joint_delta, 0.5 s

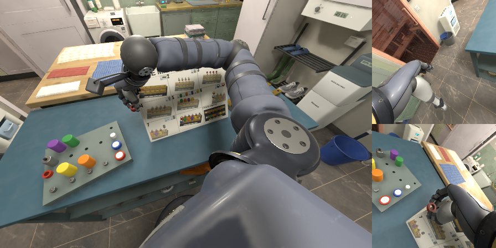R joints 92 51 -74 131 67 -91 70, 461 -149 208, 0 0 -100, 99 11 1, 20, tips 15 28 124, 23 64 125, 6 64 125, -10 43 56, -22 42 51. L joints 58 134 -55 123 96 -53 30, 297 558 238, 0 0 -100, -88 -48 0, 96, tips 15 12 123, 21 -106 124, 4 -106 125, -13 -107 122, -28 -104 102. Torso joints 677. Base. Head -45 52. Camera 103 -53 521, 43 -43 -79, -71 -70 0

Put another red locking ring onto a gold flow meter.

R489766585561634573303485t501512497i499494498m500494498r500500500l500500500 L500500501499501499499500 B500500500
